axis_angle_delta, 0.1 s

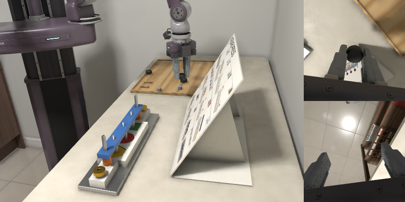R 332 -110 310, 0 0 -100, 0 100 0, 94. L 242 505 114, 0 1 -100, -12 99 1, 29. Base. Camera 1165 206 465, -89 17 -42, 22 97 -6

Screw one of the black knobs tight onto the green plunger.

right position: 0.0 0.0 0.0; rotation: 0.94 -0.33 0.13 0.1
left position: 2.8 -5.3 1.8; rotation: -0.02 -0.01 1.00 18.2; gripper: 1.9
base: 0.0 0.0 0.0
